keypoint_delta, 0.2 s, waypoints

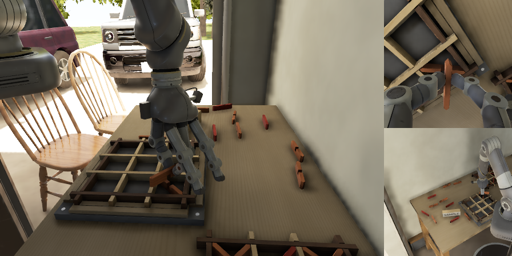R -51 305 439, 1 99 -13, 71 -10 -70, 6, tips 0 -16 176, 30 107 170, 0 14 178, -30 108 170. Base. Camera 396, -1 44 90, 100 3 0

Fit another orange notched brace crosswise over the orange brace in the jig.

R503514508501499495491500501t500504499i500500500m500495498r500500500 B500500500
